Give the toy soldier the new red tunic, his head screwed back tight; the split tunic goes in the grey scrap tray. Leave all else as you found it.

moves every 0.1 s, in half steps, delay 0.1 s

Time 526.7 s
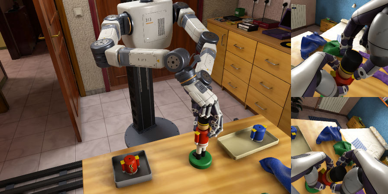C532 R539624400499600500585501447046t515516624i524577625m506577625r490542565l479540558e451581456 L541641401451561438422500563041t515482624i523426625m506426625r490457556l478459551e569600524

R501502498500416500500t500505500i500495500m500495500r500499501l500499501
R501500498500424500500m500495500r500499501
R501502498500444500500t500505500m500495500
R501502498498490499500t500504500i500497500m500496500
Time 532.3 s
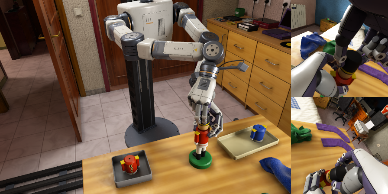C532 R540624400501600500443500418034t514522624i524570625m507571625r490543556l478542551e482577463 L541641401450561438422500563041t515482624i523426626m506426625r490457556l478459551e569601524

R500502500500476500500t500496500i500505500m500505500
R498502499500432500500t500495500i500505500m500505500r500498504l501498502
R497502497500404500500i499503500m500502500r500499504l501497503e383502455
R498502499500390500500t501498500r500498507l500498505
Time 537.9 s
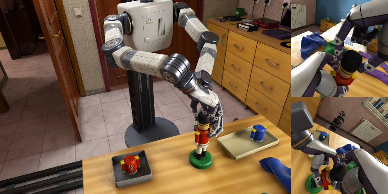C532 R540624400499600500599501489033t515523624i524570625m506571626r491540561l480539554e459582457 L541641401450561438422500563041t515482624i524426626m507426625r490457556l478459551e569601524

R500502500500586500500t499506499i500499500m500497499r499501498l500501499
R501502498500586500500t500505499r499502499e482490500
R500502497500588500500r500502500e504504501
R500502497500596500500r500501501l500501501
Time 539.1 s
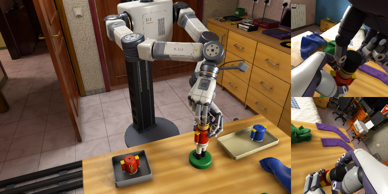C532 R540624400501600500438500422034t514522624i524570625m507572625r490542557l479541552e486578465 L541641401450561438422500563041t515482624i524426626m507426625r490457556l478459551e569600524

R498500499502472501500t501495500i500505500m500505500e462496483
R497502497500428500500
R498502499500404500500t500497500i500503500r500499502l500500501
R500502500500390500500t500499500r500500503l501498503e378504466
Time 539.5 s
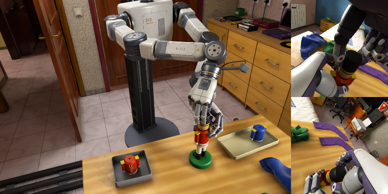C532 R540624400500600500451500413043t515518624i524575625m507577625r490542558l478541553e478578461 L541641401450561438422500563041t515482624i524426625m507426625r490457556l478459551e569601524

R500502500500384500500r499501504l500499502
R500502500501382498500r499501503l501498503
R500500500501386498500m499500500r500500502l501498503e424506493
R500500497500392497500r500500502l501499503
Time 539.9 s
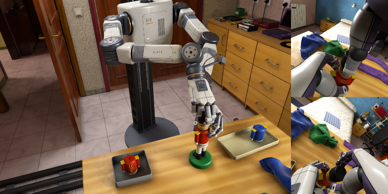C532 R540624400499600501537501407045t515517624i524576625m507577625r490543562l479539556e453580456 L541641401450561438422500563041t515482624i524426625m507426625r490457556l478459551e569601524

R500498497500402497500r500500501
R500500497500408497500r500499501
R503500497501408498500r500499501l500500501
R503502497500410500500
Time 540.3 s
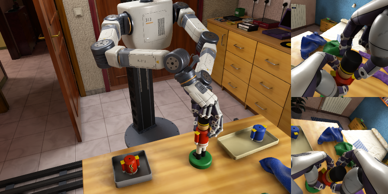C532 R540624400499600500587501451045t515517624i524576625m506577625r490542564l479539558e452583456 L541641401450561438422500563041t515482624i524426625m507426625r490457556l478459551e569601524

R501502498500416500500t500505500i499495500m500495500r500498502
R501500498498428499500
R501500498t500501500i500499500m500498500r500499501
R500502497500508500500t501509499i500496500m500496499r500500499l500501499e489496498
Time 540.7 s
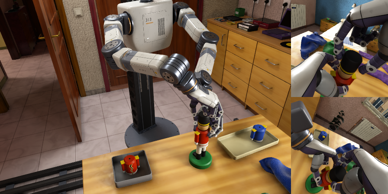C532 R540624400500600500600500504037t515520624i523572625m506573625r490540566l479538559e465582458 L541641401450561438422500563041t515482624i524426625m507426625r490457556l478459551e569601524

R497502497500548500500t502522495i499490498m500491497r500500497l500501498e437504490
R497502497500572500500t503534489i498484496m500485495l501500497
R500502500500580500500i498484495r500500497l501501497
R503500500500574500500t504532489i498482495m500484495r500500497
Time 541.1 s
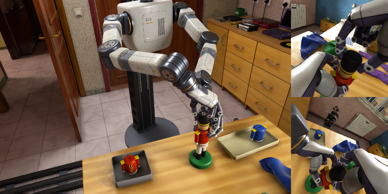C532 R539624400499600500597501476032t515524624i524571625m506571625r490540564l479539557e455583456 L541641401451561438422500563041t515482624i524426625m507426625r490457556l478459551e569601524

R503500500498560499500r500500497l501501498
R501500498500536497500r500500497l500500498e489484498
R501500498501514498500l500500498
Rt505533488r500501497l500500498 Lt502472493
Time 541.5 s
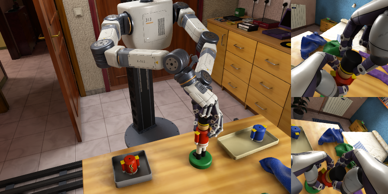C532 R540624400500600499580500439032t514524624i524570625m507570625r490540560l479540554e449580456 L541641401450561438422500563041t515482624i524426625m507426625r490457556l478459551e569601524

hold
hold
R501502498500524500500t506535487i497482495m499484494r500501498l500501499 L500508500t503466489i498519495m499518494
R503502500500546500500 Lt503464489m499519494
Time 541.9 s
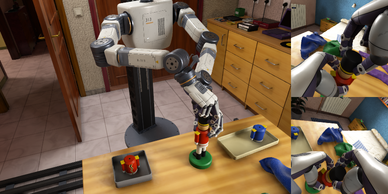C532 R540624400500600500578500438032t514524624i525570625m507570625r490541558l479540552e449579456 L541642401450561438422500563041t515482624i524426625m507426625r490457556l478459551e569601524

R503502500500558500500 L500510500
R503502500500558500500r500501499l500501499
R504502498500558500500
R504502498500554500500t508535486r499501499
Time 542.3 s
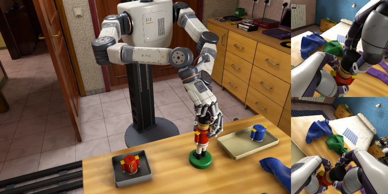C532 R540624400500600500548500412031t513524624i524570625m506570625r490542556l478542551e453578456 L541642401450561438422500563040t516482624i525426625m507426625r490457556l478459551e569601525

R504500498500536500500
hold
R501500498500504500500
Rt510536486m499483493r500501500
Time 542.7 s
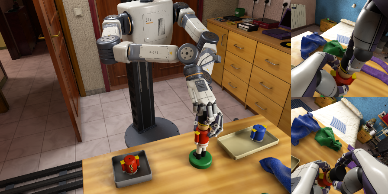C532 R540624400500600500530500405031t512524624i524570625m506571625r490543556l478542551e455577456 L541642401450561438422500563040t515482624i525426625m507426625r490457556l478459551e569601525

hold
R504500498500508500500
R503502497500522500500
R503502497500534500500t511536486i497482494
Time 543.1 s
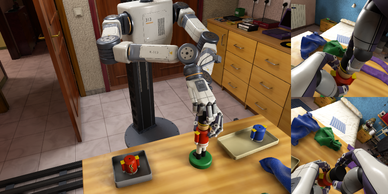C532 R540624400500600500528500404031t513524624i524570625m506570625r490543556l478542551e456577456 L541642401450561439422500563040t515482624i525426625m507426625r490457556l478459551e569601525

R503500497500538500500
R503500497500530500500e530488502
R503500497500518500500
hold
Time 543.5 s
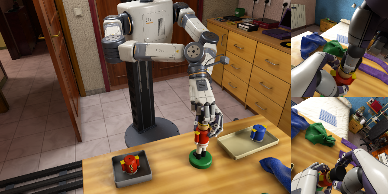C532 R540624400501600500506500400031t512524624i524570625m506570625r490543556l478542551e461576457 L541642401450561439422500563040t515481624i525426625m507426626r490457556l478459551e570601525

hold
R501500498500494500500t510528491i498486496m500487495 L500506497
R501500498500486500500t504510498i499495499m500496499 Lt502473493i498515496m499514495
Rt500499500i500501500m500501500 L498504499t501491499i499505499m500505499
